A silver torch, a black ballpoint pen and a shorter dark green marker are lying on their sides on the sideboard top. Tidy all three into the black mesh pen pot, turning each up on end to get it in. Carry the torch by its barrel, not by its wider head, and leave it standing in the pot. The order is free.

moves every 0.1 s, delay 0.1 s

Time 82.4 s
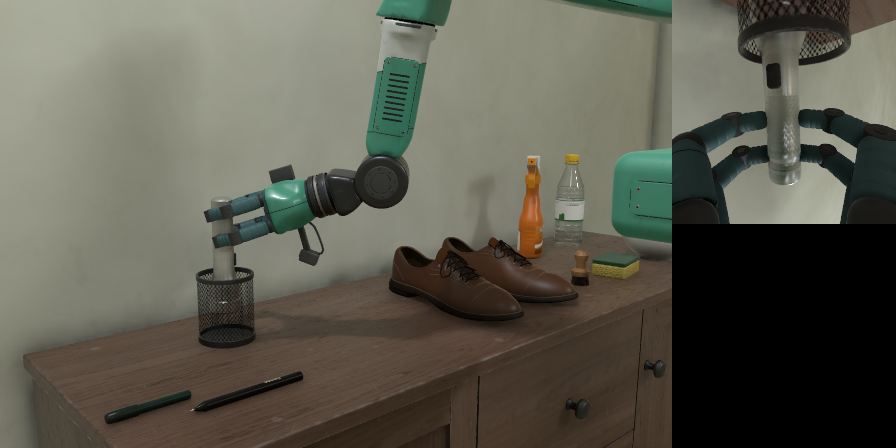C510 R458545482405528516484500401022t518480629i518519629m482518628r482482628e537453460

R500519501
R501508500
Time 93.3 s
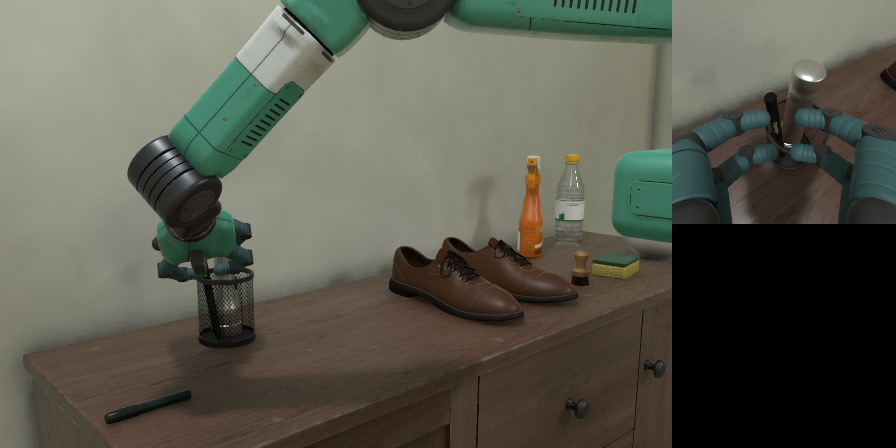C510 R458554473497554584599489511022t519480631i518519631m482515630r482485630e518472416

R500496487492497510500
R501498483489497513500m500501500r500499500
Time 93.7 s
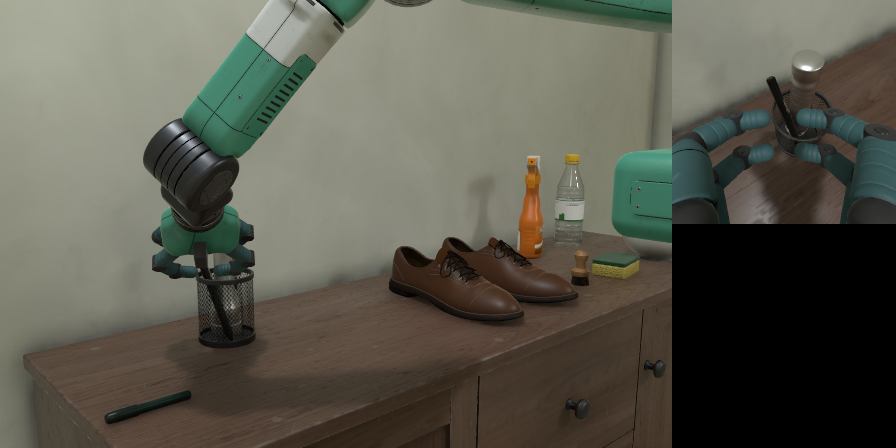C510 R457553469489559580599499514022t519481630i518519631m482518631r482482630e520462415

R500505481484500514500
R500507481483501514500
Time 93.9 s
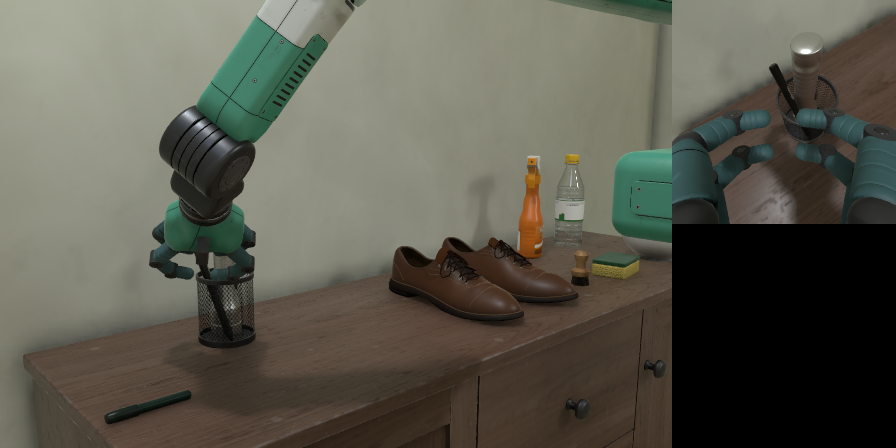C510 R457553464480566572598513515022t519481630i518519631m482518631r482482630e521457415

R500507482482502513500
R499508483481503512500
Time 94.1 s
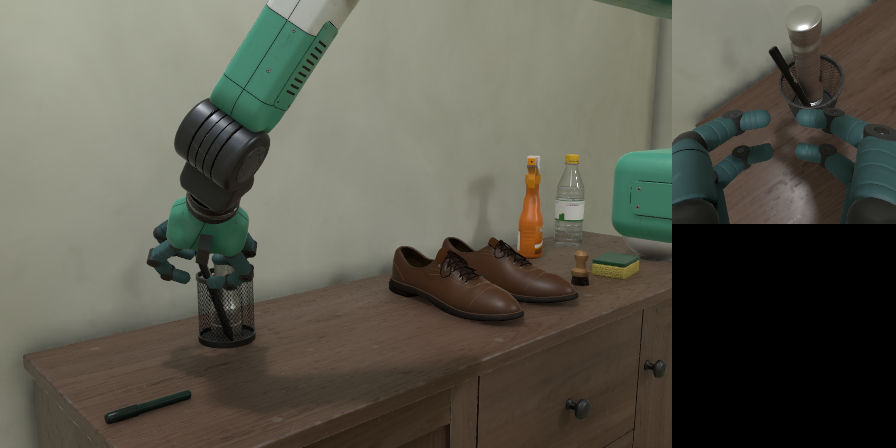C510 R457555460474571565596524513022t519481630i518519631m482518631r482482630e523453416

R499508484481504511500
R499509484481505510500
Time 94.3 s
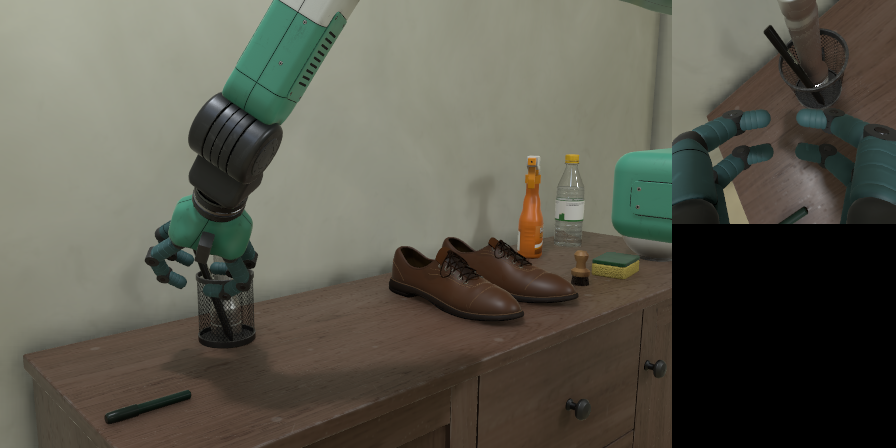C510 R456556456469576557594533507022t519481630i518519631m482518631r482482630e524450417

R499508484481505510500
R499509484480506509500
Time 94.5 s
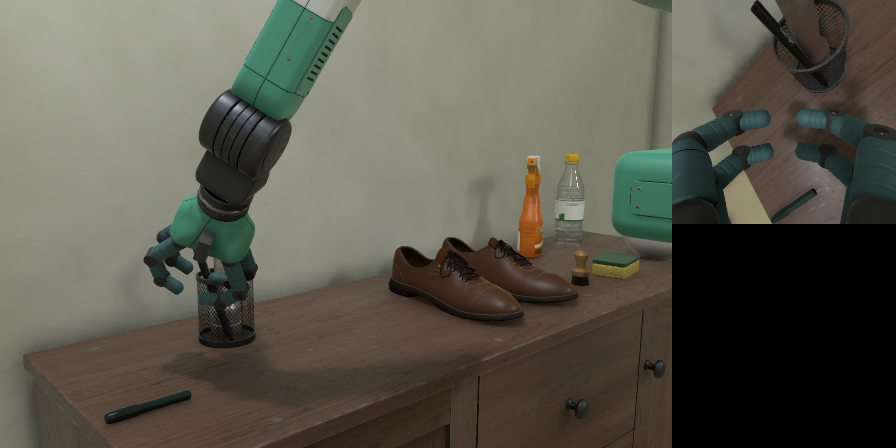C510 R456558453465580548591541500022t519481630i518519631m482518631r482482630e525448418

R499509485480506508500
R499509485480507507500
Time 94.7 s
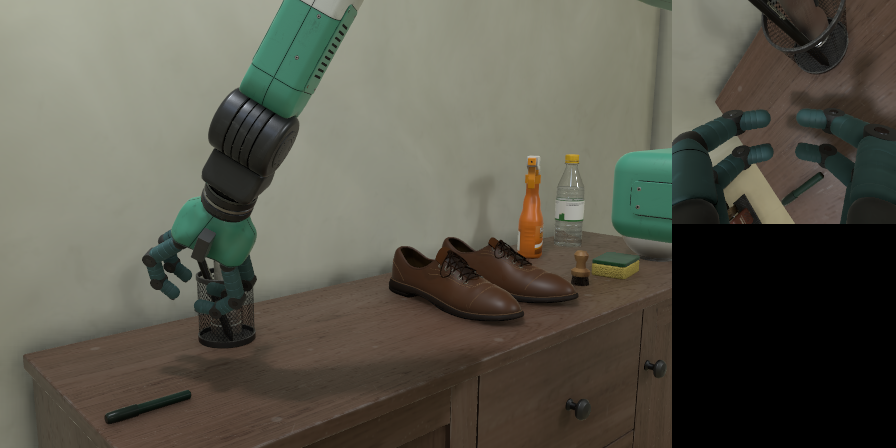C510 R456560450461583539588546491022t519481630i518519631m482518631r482482630e525447420

R499509485480507506500
R499509486480507505500
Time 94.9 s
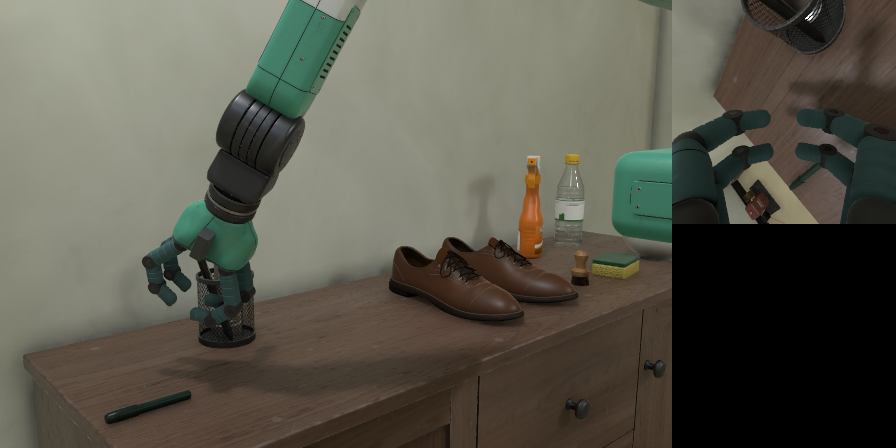C510 R455562447458586530585549481022t519481630i518519631m482518631r482482630e526447422

R499510486480507504500
R499510486480508503500
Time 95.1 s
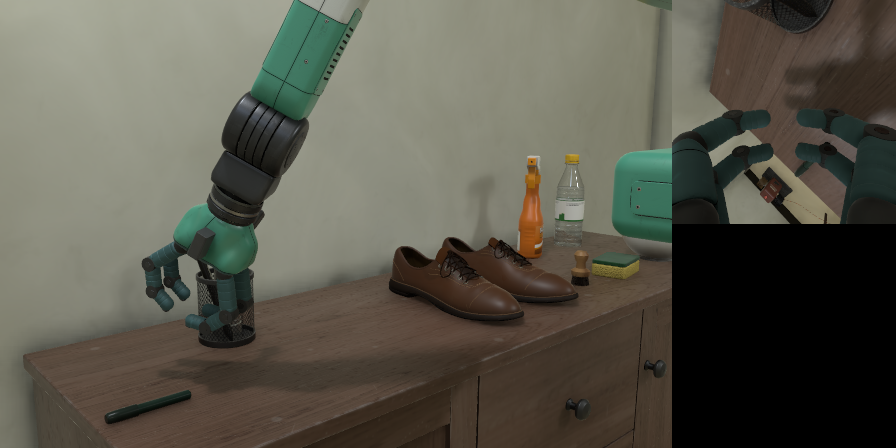C510 R455563443456587521582548470022t519481630i518519631m482518631r482482630e526447424

R499510486479508503500
R499510486479508502500
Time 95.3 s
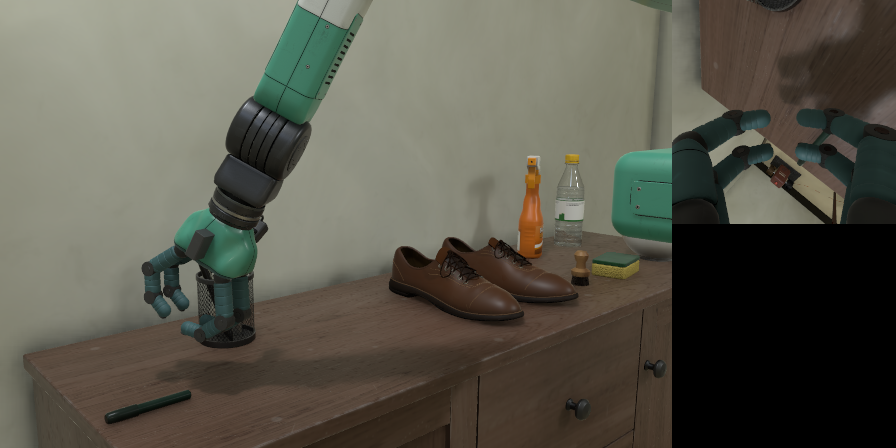C510 R455565440455588512579546460022t519481630i518519631m482518631r482482630e526448425

R499510486479508501500
R499510486479508499500
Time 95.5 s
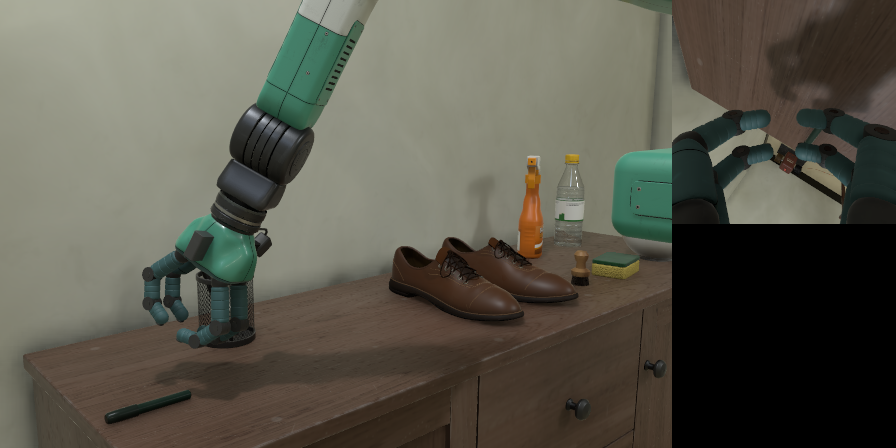C510 R454567438454588504577542452022t519481630i518519631m482518631r482482630e526449428

R499510486479507499500
R499511486479507498500
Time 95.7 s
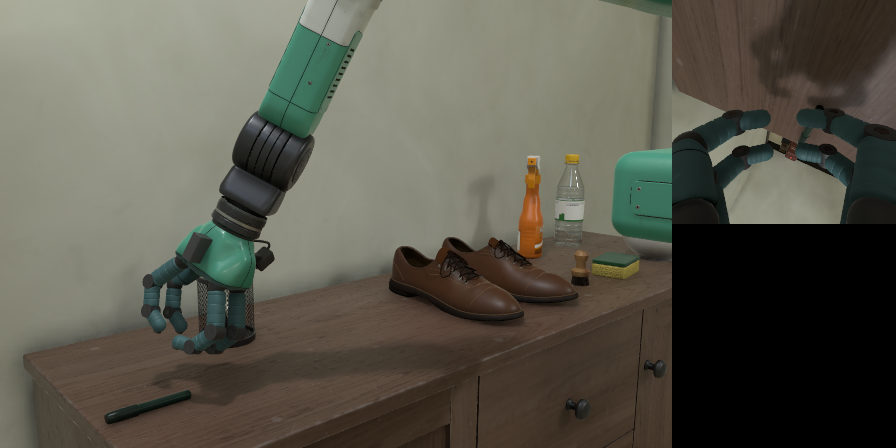C510 R454569434453588492573534440022t519481630i518519631m482518631r482482630e525451430

R498510487480507498500
R499510487481507497500
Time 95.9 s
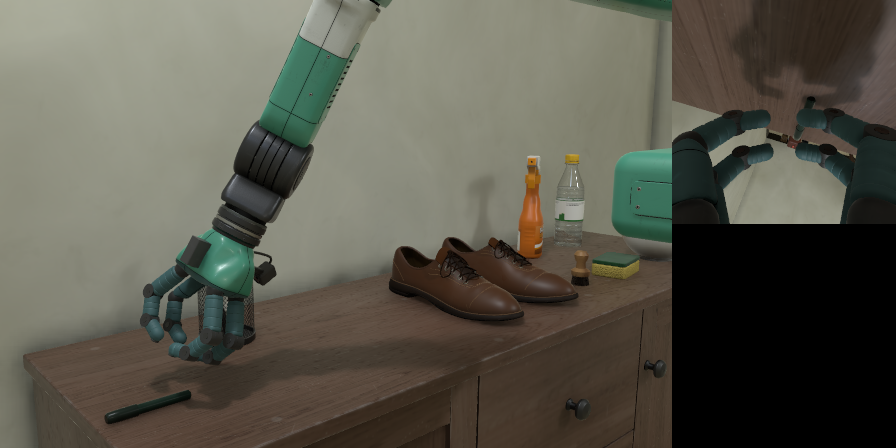C510 R454571431453587482570524433022t519481630i518519631m482518631r482482630e525454432

R499509488482506497500
R499508491485505497500
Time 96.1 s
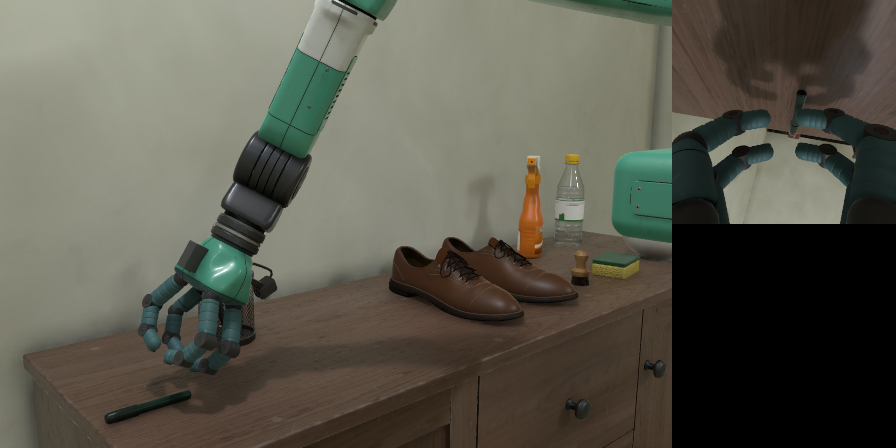C510 R453573429453585474567514427022t519481630i518519631m482518631r482482630e524457434

R499506493489503498500
hold
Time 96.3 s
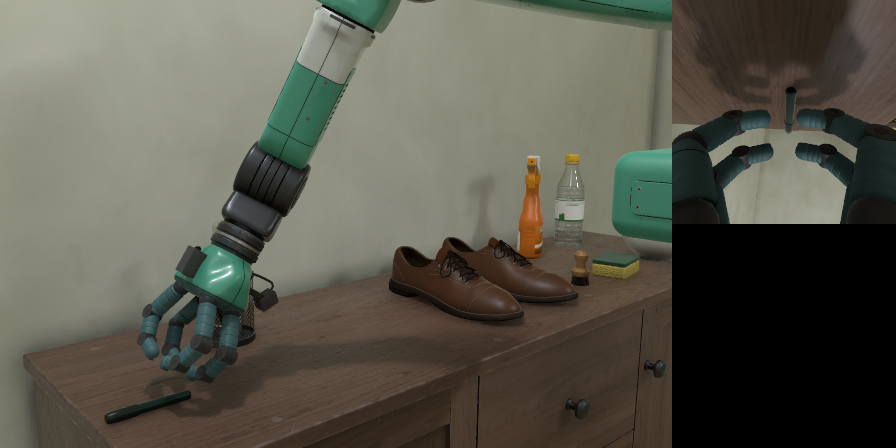C510 R453574427454583468565507424022t519481630i518519631m482518631r482482630e524461436

R500501498498500499500
hold
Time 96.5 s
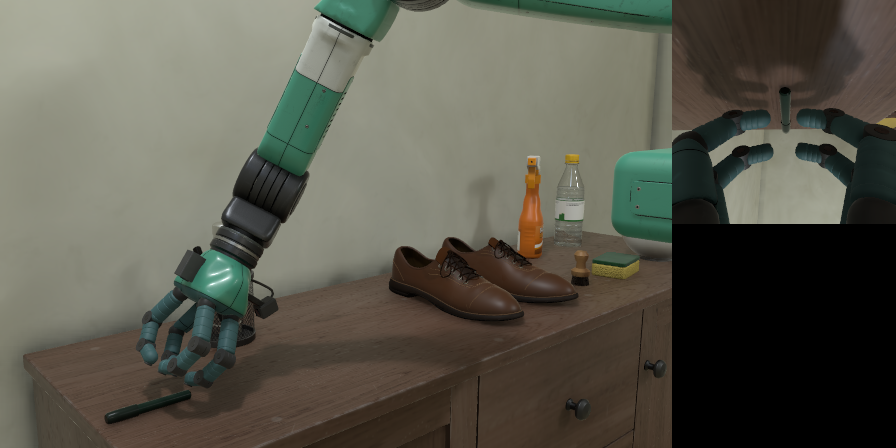C510 R453575425454581463563501423022t519481630i518519631m482518631r482482630e523462436

hold
hold
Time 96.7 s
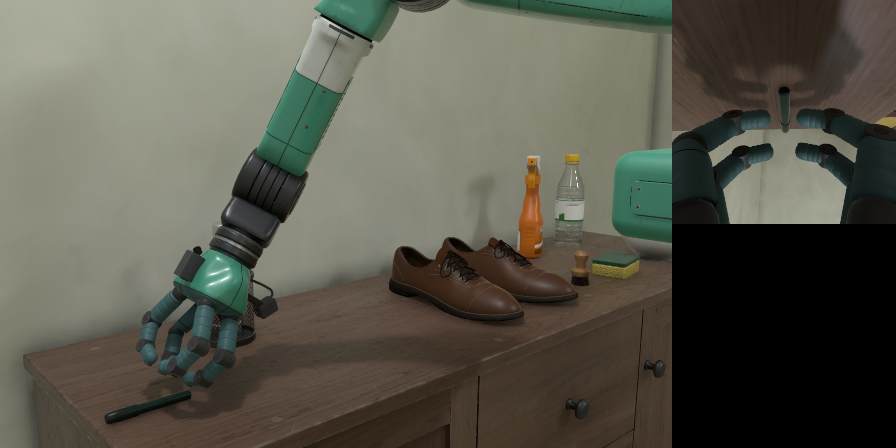C510 R453575425455581463564500423022t519481630i518519631m482518631r482482630e523462436

R500504500
R500509499
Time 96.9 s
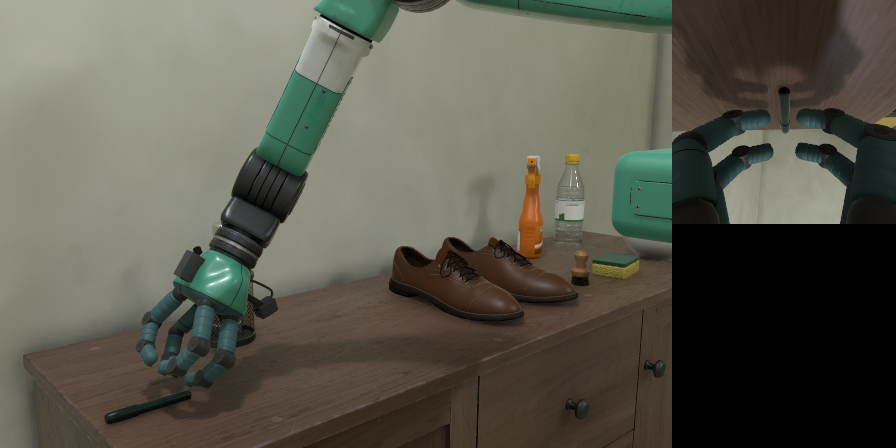C510 R453575425455581463564500423022t519481630i518519631m482518631r482482630e523462436

R500513499
R499513499t500505500i500495500m500495500r500505500
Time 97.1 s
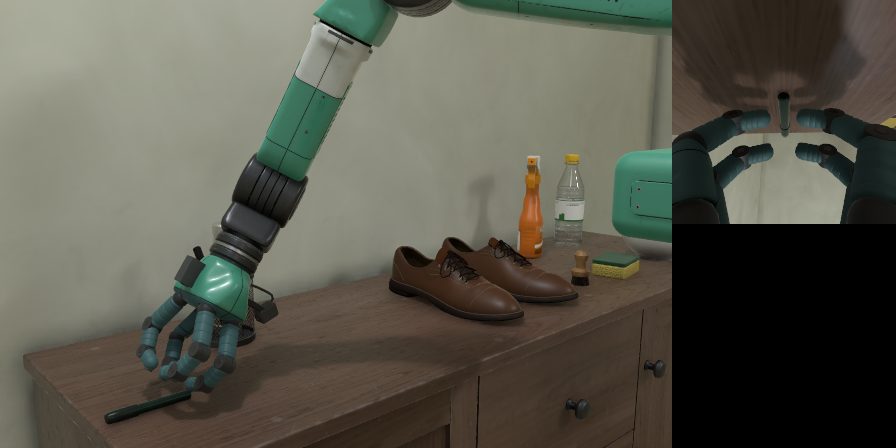C510 R453578425455581463564500423022t519481630i518519631m482518631r482482630e523464436

R500510500
R500508500t500504500i500495500m500495500r500505500
